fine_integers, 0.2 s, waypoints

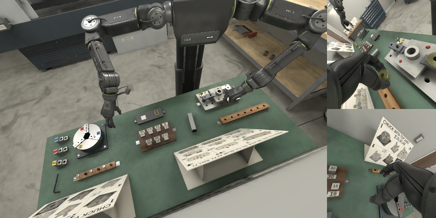R 463 -461 205, 0 0 -100, 94 -34 0, 65, tips 13 0 104, 20 78 105, 5 78 105, -8 34 56, -18 33 50. L 345 162 108, 0 0 -100, -3 100 0, 26, tips 13 -17 105, 20 -55 105, 6 -55 105, -8 -35 47, -18 -35 43. Base. Camera 842 -196 815, -56 -4 -83, 6 99 -8
46290,-46128,20532,-25728,-18019,53,6534,1265,45,10437,1959,7847,10513,524,7832,10508,-837,3375,5569,-1798,3254,5010,34544,16158,10761,-506,31364,69,2563,1265,-1659,10460,1992,-5457,10524,552,-5507,10520,-833,-3489,4711,-1805,-3474,4269,0,0,0

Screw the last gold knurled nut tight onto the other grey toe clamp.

46330,-46127,20529,-25773,-17923,43,6549,1275,29,10434,1957,7850,10511,522,7845,10509,-847,3450,5563,-1773,3258,5020,27422,9049,11757,3513,31199,-41,1114,1360,-2841,10234,1898,-4788,10336,500,-4999,10304,-878,-3436,4767,-1751,-3395,4324,-17,14,-3
